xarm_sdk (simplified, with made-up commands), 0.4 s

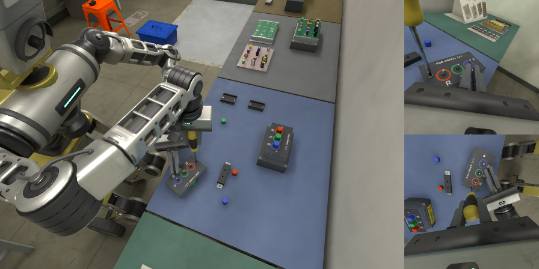R 435 2 873, 0 0 -100, -99 -14 0, 24. L 375 -43 745, 33 -89 -33, -94 -35 0, 6. Base. Camera 561 -324 1382, -17 56 -81, 97 23 -4
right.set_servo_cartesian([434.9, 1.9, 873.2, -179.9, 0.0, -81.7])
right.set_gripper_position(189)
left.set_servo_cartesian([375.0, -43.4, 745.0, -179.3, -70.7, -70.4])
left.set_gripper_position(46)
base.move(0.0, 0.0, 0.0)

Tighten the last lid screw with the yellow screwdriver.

right.set_servo_cartesian([434.9, 1.7, 878.8, -179.8, 0.0, -54.1])
right.set_gripper_position(0)
left.set_servo_cartesian([375.4, -42.7, 741.1, -179.6, -70.0, -70.0])
left.set_gripper_position(62)
